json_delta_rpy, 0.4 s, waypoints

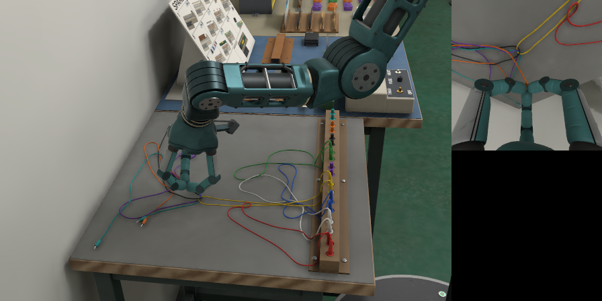R 534 170 58, 20 19 -96, -30 95 12, 2, tips 0 -10 137, 9 5 137, -7 4 136. Base. Camera 289 978 677, 16 -83 -54, -99 -16 -6

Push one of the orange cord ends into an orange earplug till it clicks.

{"arm": {"position": {"x": 25.9, "y": -78.4, "z": 23.6}, "rotation": {"roll": 13.7, "pitch": -4.9, "yaw": -38.4}, "grip": 0.00, "thumb": {"thumb_x": 0.0, "thumb_y": 6.0, "thumb_z": -4.0}, "index": {"index_x": -6.0, "index_y": -3.7, "index_z": -4.6}, "middle": {"middle_x": 5.5, "middle_y": -2.5, "middle_z": -4.0}}, "base": {"forward": 0.8, "left": 0.0, "turn_left": 0.0}}
